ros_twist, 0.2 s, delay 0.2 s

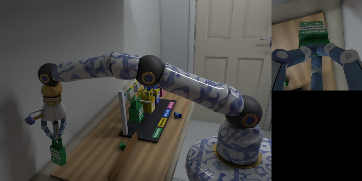R 692 201 191, 15 5 -99, 74 -67 8, 1, tips 0 -8 146, 7 2 146, -9 5 147. Base. Camera 124 694 673, 37 -83 -42, -92 -38 -7

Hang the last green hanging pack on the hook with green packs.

twist: {linear: {x: 0.000, y: 0.000, z: 0.000}, angular: {x: 0.00, y: 0.00, z: 0.00}}
gripper: {position: 0.000}
thumb: {thumb_x: 0.000, thumb_y: 0.000, thumb_z: 0.000}
index: {index_x: 0.000, index_y: 0.000, index_z: 0.000}
middle: {middle_x: 0.000, middle_y: 0.000, middle_z: 0.000}
cmd_vel: {linear: {x: 0.000, y: 0.000}, angular: {z: 0.00}}
